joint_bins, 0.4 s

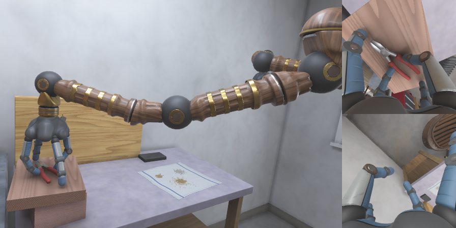R joints -29 97 80 91 -97 -100 -153, 714 -400 1301, 0 0 -100, 0 100 0, 45, tips 0 -32 179, 146 0 158, 0 32 179, -146 0 158. L joints 50 62 8 40 -7 -102 48, 587 903 1035, 0 0 -100, 22 -97 0, 40, tips 0 28 179, 116 0 177, 0 -32 179, -116 0 177. Torso joints 469. Camera -236 1004 1385, 80 -57 -16, -56 -82 11

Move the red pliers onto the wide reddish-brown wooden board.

116 123 127 138 131 128 143 59 128 128 128 128 128 128 128 128 128 128 128 128 128 129 129 139 130 116 123 51 128 155 144 128 128 128 128 92 153 128 128 128 128
